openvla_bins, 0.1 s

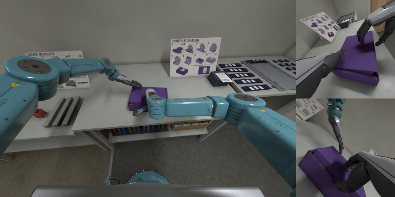R 8 15 586, -2 39 92, -6 -92 39, 43, tips 15 18 124, 22 74 125, 4 77 126. L -126 -34 650, 7 86 50, -79 35 -50, 29, tips 55 -104 74, 26 -141 100, 5 -153 102. Base. Head 0 50. Camera 559, 0 -64 -77

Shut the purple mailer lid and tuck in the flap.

128 130 129 113 129 126 111 128 128 128 128 128 128 128 128 128 128 128 128 128 128 128 66 128 128 128 128 129 129 127 129 129 128 128 128 128 128
